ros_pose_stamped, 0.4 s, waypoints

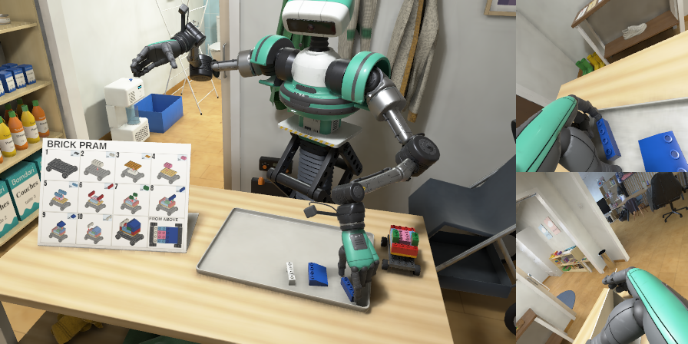R 569 -209 436, 65 68 -34, 71 -70 -3, 96, tips 15 -12 123, 21 106 124, 4 106 125, -13 107 122, -28 104 102. L 543 493 27, 0 0 -100, -57 -82 0, 51, tips 15 -1 124, 15 -92 126, 6 -43 74, -10 -40 66, -21 -39 59. Camera 1230 801 732, -65 -58 -48, -67 74 2
right_pose: {position: {x: 0.5691, y: -0.2087, z: 0.4357}, orientation: {x: -0.759, y: -0.308, z: -0.523, w: 0.234}}
right_gripper: {position: 0.0960}
right_thumb: {thumb_x: 0.0150, thumb_y: -0.0120, thumb_z: 0.1231}
right_index: {index_x: 0.0211, index_y: 0.1056, index_z: 0.1242}
right_middle: {middle_x: 0.0040, middle_y: 0.1063, middle_z: 0.1253}
right_ring: {ring_x: -0.0125, ring_y: 0.1067, ring_z: 0.1216}
right_little: {little_x: -0.0281, little_y: 0.1044, little_z: 0.1022}
left_pose: {position: {x: 0.5425, y: 0.4928, z: 0.0269}, orientation: {x: 0.955, y: -0.298, z: 0.002, w: 0.001}}
left_gripper: {position: 0.0514}
left_thumb: {thumb_x: 0.0149, thumb_y: -0.0012, thumb_z: 0.1243}
left_index: {index_x: 0.0150, index_y: -0.0919, index_z: 0.1257}
left_middle: {middle_x: 0.0065, middle_y: -0.0433, middle_z: 0.0742}
left_ring: {ring_x: -0.0098, ring_y: -0.0403, ring_z: 0.0660}
left_little: {little_x: -0.0210, little_y: -0.0393, little_z: 0.0594}

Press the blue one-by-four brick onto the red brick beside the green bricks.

right_pose: {position: {x: 0.5687, y: -0.2084, z: 0.4365}, orientation: {x: -0.762, y: -0.302, z: -0.525, w: 0.230}}
left_pose: {position: {x: 0.5426, y: 0.4926, z: 0.0249}, orientation: {x: 0.952, y: -0.305, z: 0.006, w: 0.002}}
left_gripper: {position: 0.0457}
left_thumb: {thumb_x: 0.0149, thumb_y: -0.0072, thumb_z: 0.1243}
left_index: {index_x: 0.0150, index_y: -0.0879, index_z: 0.1257}
left_middle: {middle_x: 0.0065, middle_y: -0.0433, middle_z: 0.0743}
left_ring: {ring_x: -0.0099, ring_y: -0.0412, ring_z: 0.0647}
left_little: {little_x: -0.0216, little_y: -0.0393, little_z: 0.0595}
